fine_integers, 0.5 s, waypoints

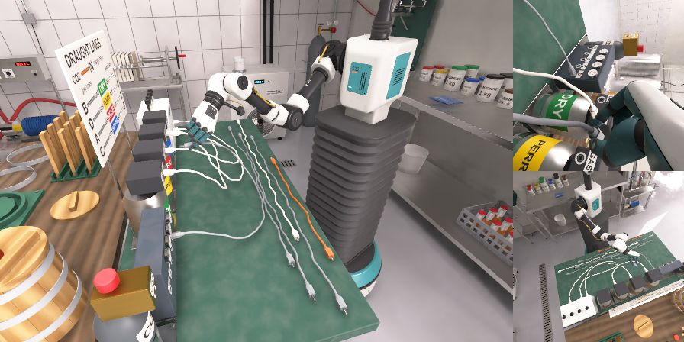R 708 -156 1051, 63 -28 -72, 41 91 0, 4, tips 10 33 123, 17 58 125, 7 45 63, -10 43 56, -22 41 51. Base. Camera 987 562 1444, -50 -66 -56, -80 60 -1
70773,-15627,105094,4948,23358,-2024,378,962,3276,12343,1708,5797,12535,678,4511,6275,-1006,4336,5583,-2178,4145,5125,0,0,0

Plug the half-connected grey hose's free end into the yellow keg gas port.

72596,-15538,103451,4759,23363,-1869,0,2135,6682,10741,2219,2470,10715,676,4515,6270,-1019,4366,5555,-2117,4080,5140,0,-8,0
